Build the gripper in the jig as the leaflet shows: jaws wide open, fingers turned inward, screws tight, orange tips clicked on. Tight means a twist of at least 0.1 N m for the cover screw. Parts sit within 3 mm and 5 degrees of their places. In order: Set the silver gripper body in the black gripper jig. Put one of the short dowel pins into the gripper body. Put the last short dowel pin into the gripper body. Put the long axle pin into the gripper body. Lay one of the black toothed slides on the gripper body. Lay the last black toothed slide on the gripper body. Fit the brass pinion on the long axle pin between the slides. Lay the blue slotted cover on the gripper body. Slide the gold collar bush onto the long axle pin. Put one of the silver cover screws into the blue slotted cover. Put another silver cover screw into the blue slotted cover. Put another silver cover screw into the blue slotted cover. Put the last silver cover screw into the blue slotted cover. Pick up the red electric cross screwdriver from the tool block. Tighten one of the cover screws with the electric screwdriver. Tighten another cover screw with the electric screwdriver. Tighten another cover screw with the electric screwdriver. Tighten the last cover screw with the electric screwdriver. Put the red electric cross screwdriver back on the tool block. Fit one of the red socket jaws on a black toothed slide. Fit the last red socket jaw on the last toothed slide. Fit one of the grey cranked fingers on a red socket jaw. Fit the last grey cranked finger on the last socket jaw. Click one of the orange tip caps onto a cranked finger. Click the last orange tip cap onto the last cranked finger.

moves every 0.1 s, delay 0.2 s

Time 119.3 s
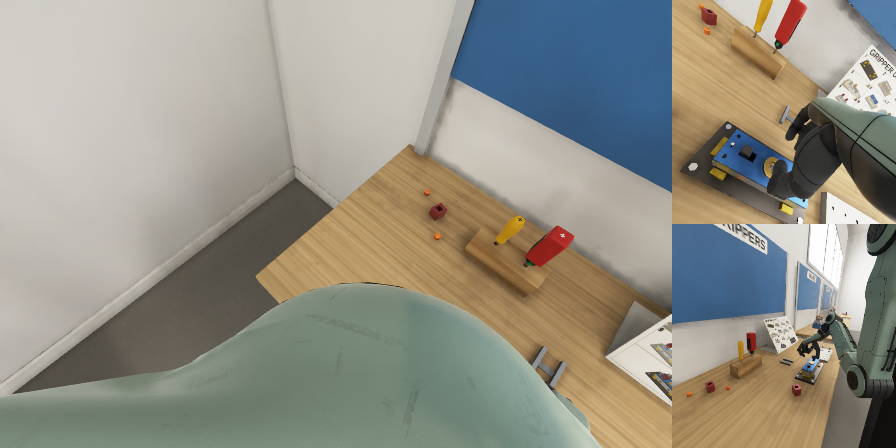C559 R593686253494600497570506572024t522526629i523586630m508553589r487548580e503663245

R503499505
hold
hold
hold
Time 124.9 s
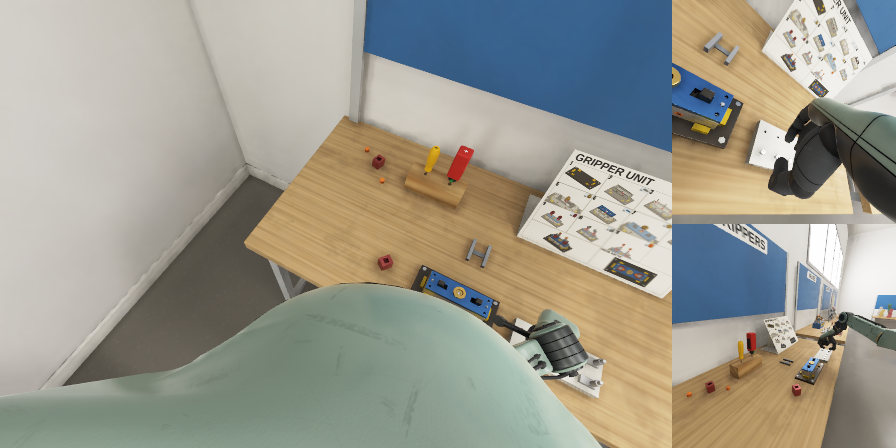C559 R621712290507598480574508567016t522531628i523580630m508552589r487548579e516661250

R501506501
hold
hold
hold
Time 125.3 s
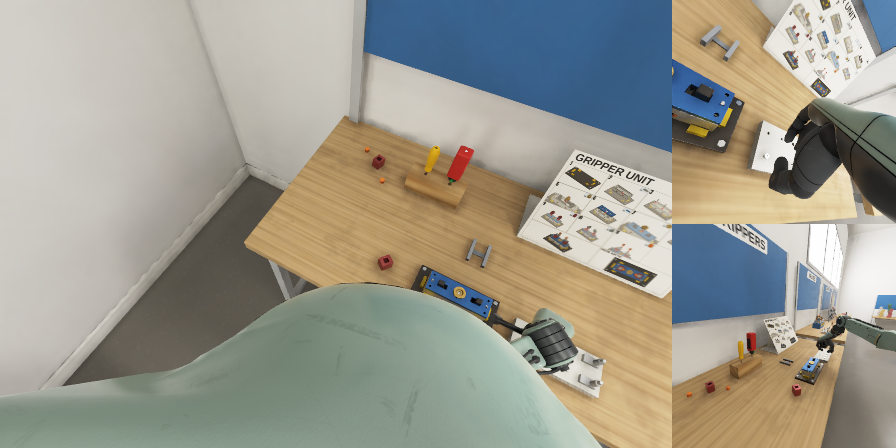C559 R622716291509598480575507566016t522531629i523581631m508552590r487548580e516661250

hold
R500506500t500504500i500496500
R500512500t500505500i501495500
R499516500i501495500
R500518500i501495500
R500517500i500495500
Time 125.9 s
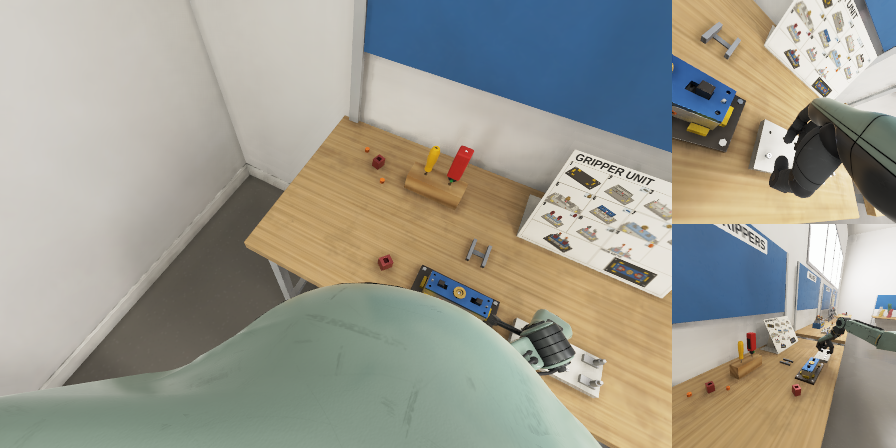C559 R622719291509598480575507566011t522535629i524577631m508552590r487548580e516661250

R500512500t500502500i500495500
R499508500t500503500i501495500
R499505500t500503500i501495500
R500502500t500503500i501495500
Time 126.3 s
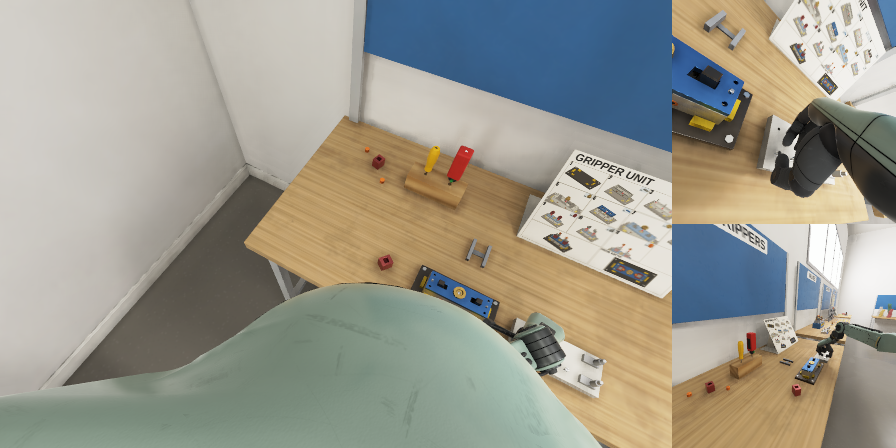C559 R622726291509598480575507566005t522537629i524571631m508552590r487548580e516661250

Rt500504500i500495500
Rt500505499i500495499
Rt500505499
Rt500501499i500498499
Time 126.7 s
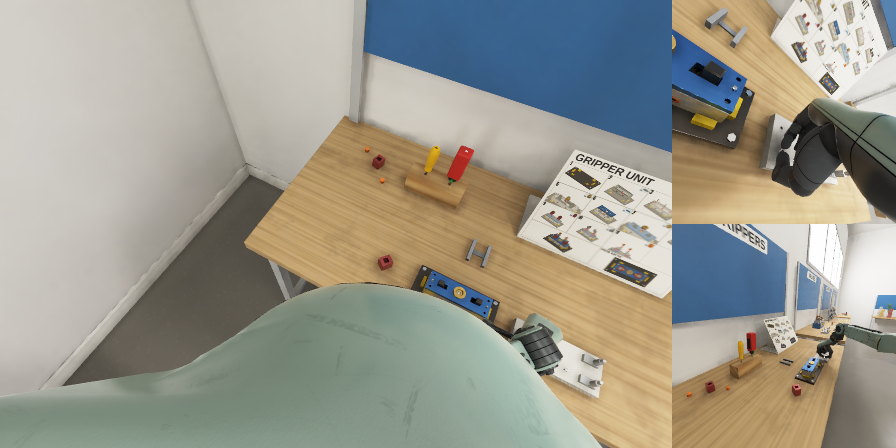C559 R622727291509598480575507566000t523542629i525565631m508552590r487548580e516661250

Rt500504497i501496497m500500498r500500498
Rt501506496i502493496m500500496r500500496
Rt501507496
Rt501508496i501493496m500500496r500500496
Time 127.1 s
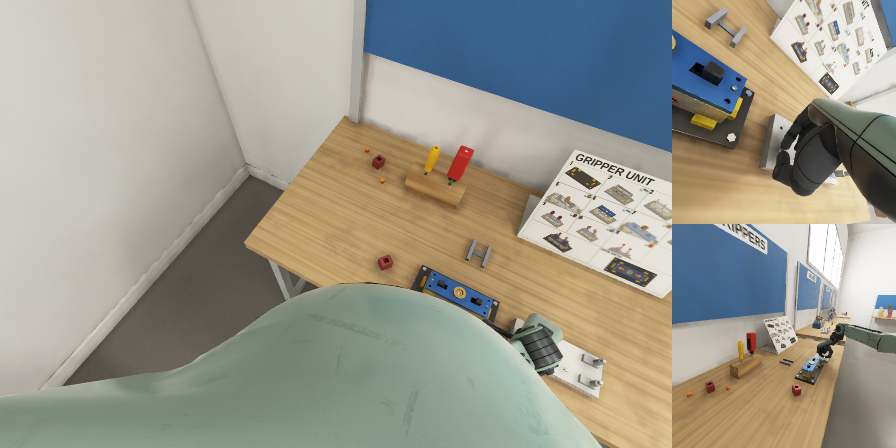C559 R622727291509598480575507566000t522542629i525565631m508552588r487548579e516661250

Rm500500496r500500497
Rm500500496r500500497
R500498500m500500496r500501497
R500494500
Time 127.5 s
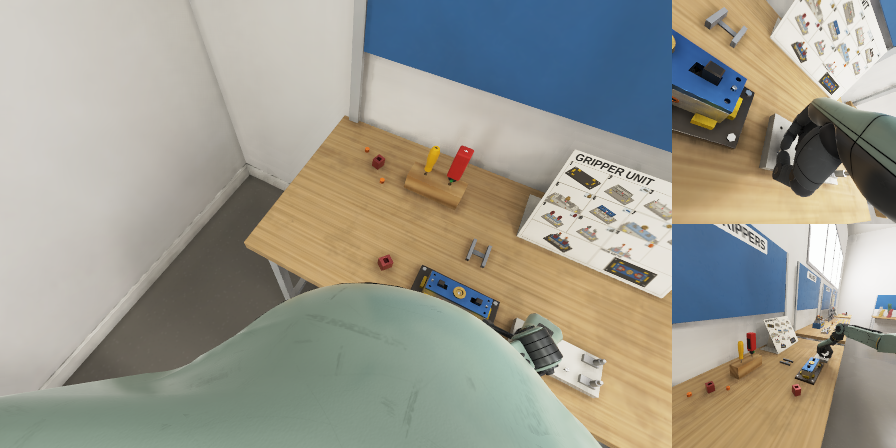C559 R622727291509598480575507566000t522542629i525565631m508553583r487548574e516661250

R499488500m500500496r500501497
R497481502
R490471510500499500500m500501497r500501497
R480463519500498500500
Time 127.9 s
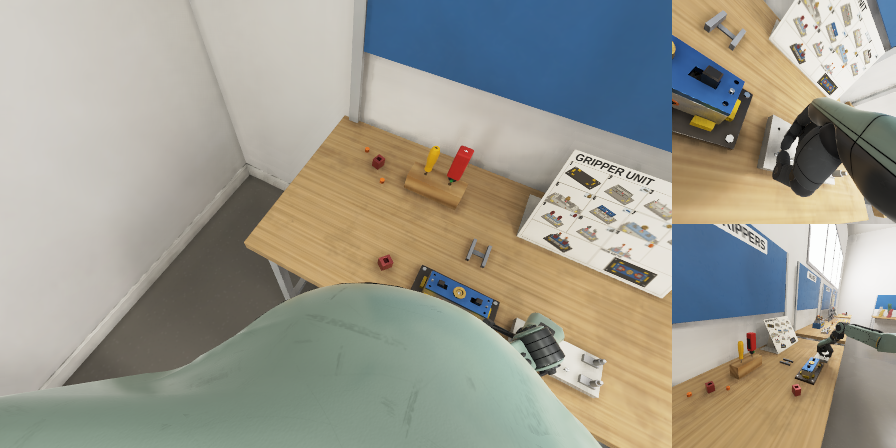C559 R621723291509598480575507566000t522542629i525565631m508553578r487550570e515662250

R468466530500497501500
R457473540500497501500m500501499r500501499
R452480545500497500500
R450488546500496501500
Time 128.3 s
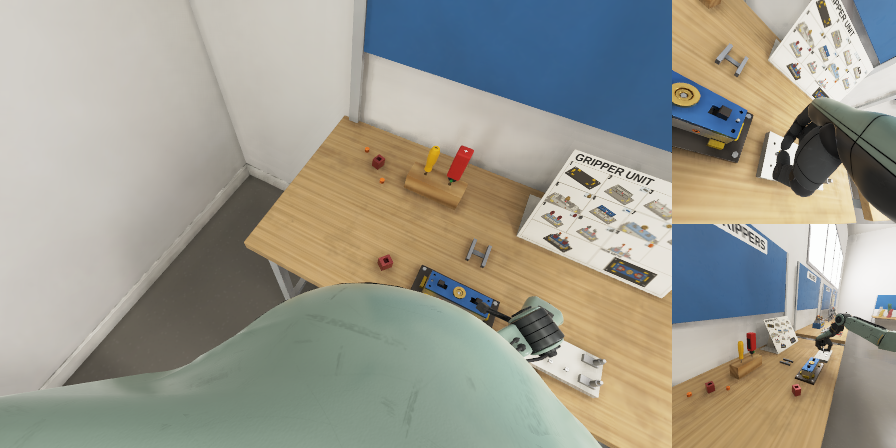C559 R611708302510598480573506569000t522542629i525565631m508554576r487550568e510662250

R451496546500496501500
R452502546500496501500
R454508544500496501500
R457514540501497501500
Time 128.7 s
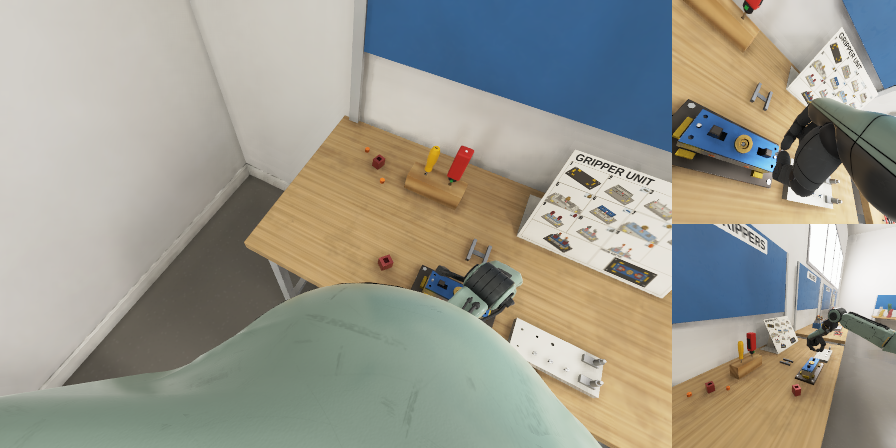C559 R589704322512597480569506572000t522542629i525565631m508554576r487551567e505662249

R467519530501497501500
R480521519
R491518509
R497513503
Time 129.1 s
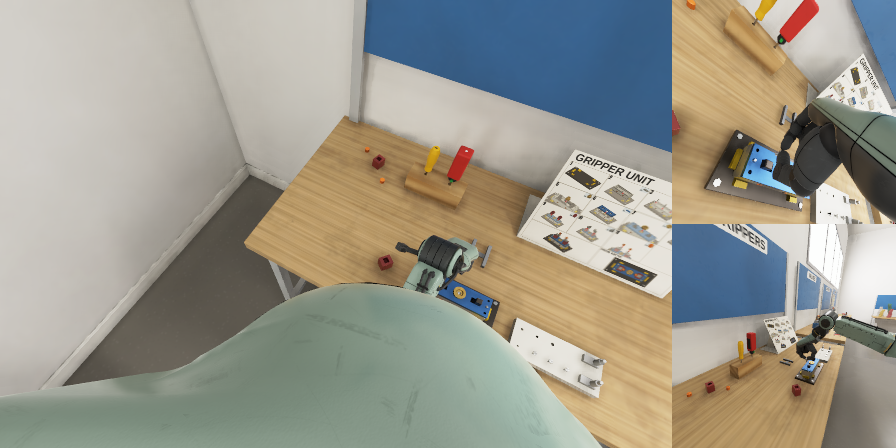C559 R573710337512597480566507575000t522542629i525565631m508554576r487551567e505662250

R499507500
R500503500
hold
hold
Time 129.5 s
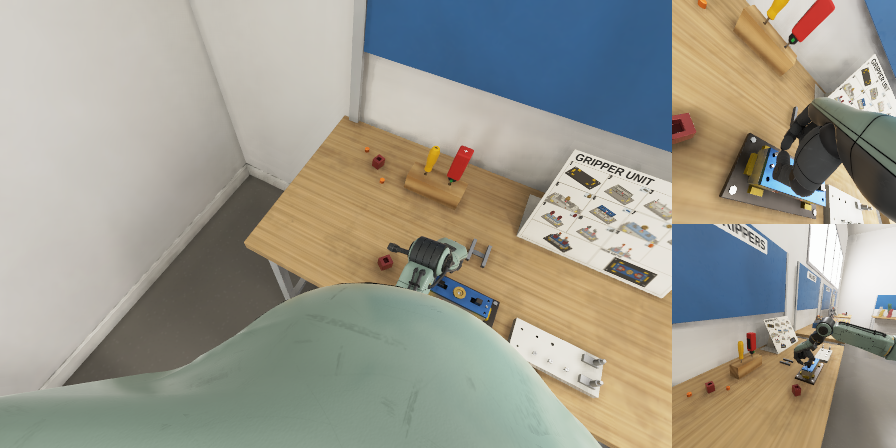C559 R571715338512598481565507575000t522542629i525565631m508554576r487551567e505662250

hold
hold
R500501499
R500503499
R500504500
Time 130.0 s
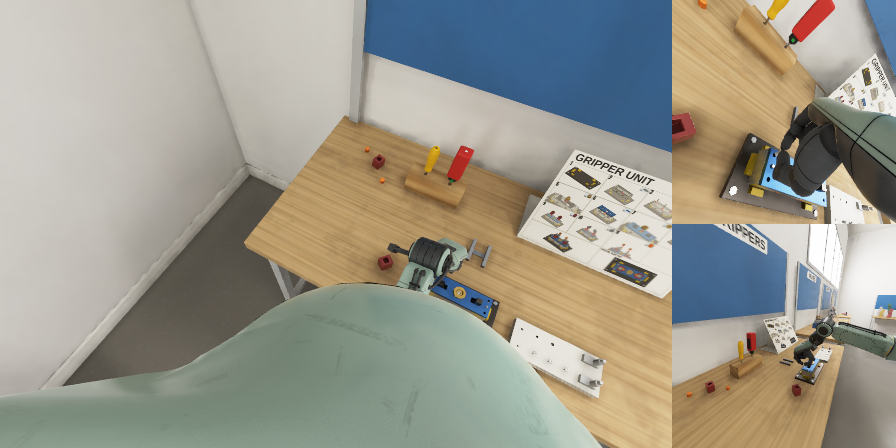C559 R571715338512598481565507575000t522542629i525565631m508554576r487551567e505662249

R500505500
R500505500
R500504500
R500503500
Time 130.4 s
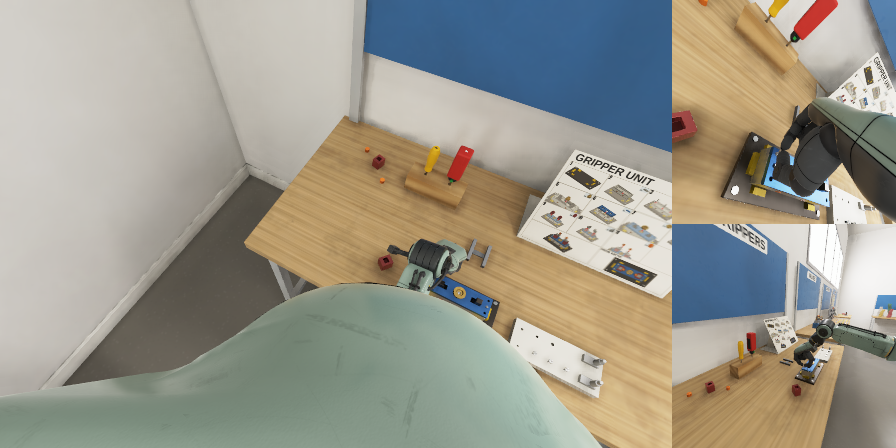C559 R571718338512598481565507575000t522542629i525565631m508554576r487551567e504662249

hold
hold
hold
Rt500504498i500496498
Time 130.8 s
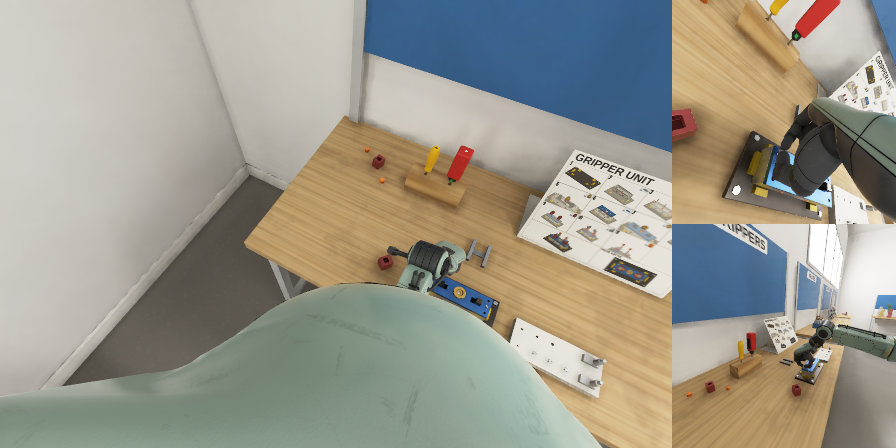C559 R572718338512598481565507575000t522541629i525565631m508554576r487551567e504662249

Rt500499500i500499500
Ri500501500
Rt500499500
Rt500499500i500502500
Rt500496500i499507500m500499506r500498505
Rt500495500i499508500m500499507r500499506
Rt500497500m500500507r500499506
Rt500500499m500500507r500499507
Rt500502500i500501500m500499506
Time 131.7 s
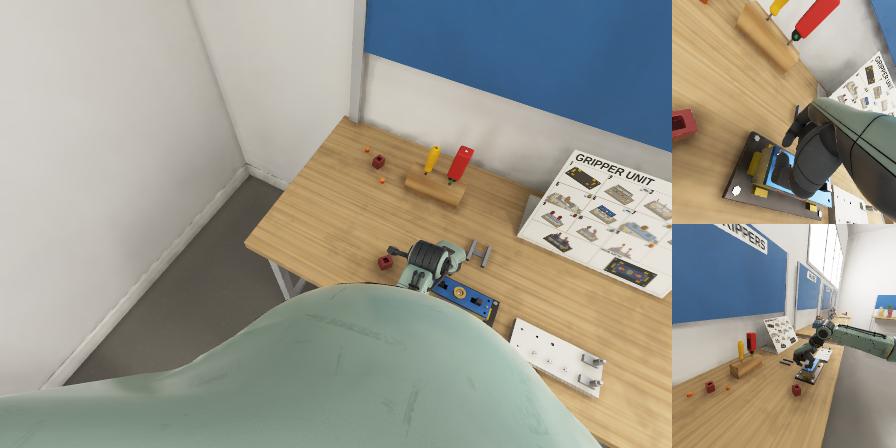C559 R572718338512598481565507575007t522537629i524573631m508553582r487550573e505662249

Rm500499505r500499504
Rt500501500
Rr500500501
hold
hold
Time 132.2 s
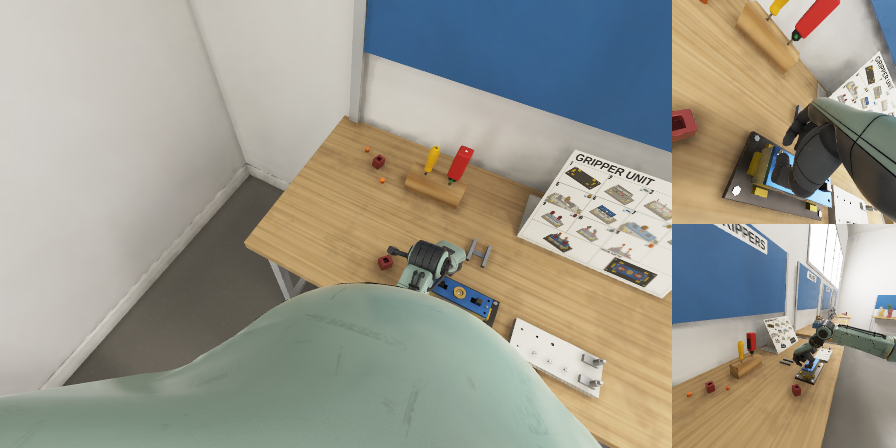C559 R572718338512598481565507575006t522539629i524574631m508552589r487549579e505662249

R500495500t500496500i499504500
R500490500t500493500i499507500
R502485498
R507482494
R521486481
